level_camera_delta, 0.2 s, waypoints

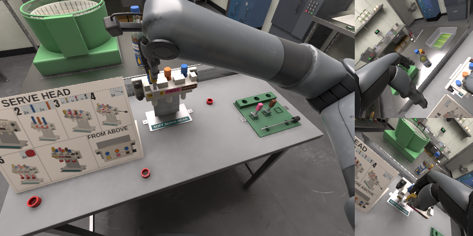R -64 247 370, 0 100 -1, -38 1 92, 9, tips 17 34 123, 25 61 124, 6 60 125, -13 42 57. L -194 70 449, 0 100 0, 0 0 -100, 96, tips 17 13 122, 29 -106 123, 6 -107 125, -18 -107 121. Base. Head 0 50. Camera 554, 0 76 65, 100 0 0

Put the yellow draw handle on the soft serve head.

R499500504501501501491t502516495i499492498m500492496r500499500 L500500499500500500500 B500500500 E499500
